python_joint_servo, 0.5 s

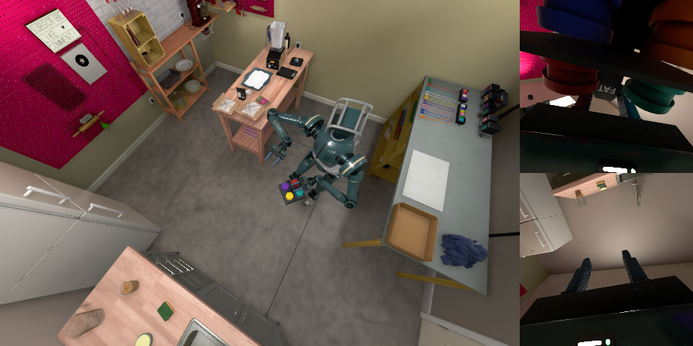R joints 89 57 -82 136 7 -62 -96, 505 -120 423, 95 32 0, -32 95 0, 55. L joints 10 36 -58 135 130 58 71, 418 75 211, 97 -24 0, 24 97 -2, 39. Torso joints 471. Base. Camera 837 338 1476, -20 -37 -91, -84 55 -4
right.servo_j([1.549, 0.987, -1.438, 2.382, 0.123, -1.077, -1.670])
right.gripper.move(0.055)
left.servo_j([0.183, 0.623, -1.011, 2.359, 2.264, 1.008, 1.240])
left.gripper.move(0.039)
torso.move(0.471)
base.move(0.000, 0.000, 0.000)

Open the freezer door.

right.servo_j([1.548, 0.989, -1.438, 2.381, 0.121, -1.074, -1.669])
left.servo_j([0.183, 0.621, -1.010, 2.358, 2.258, 1.005, 1.242])
left.gripper.move(0.029)
base.move(0.044, -0.011, -0.014)
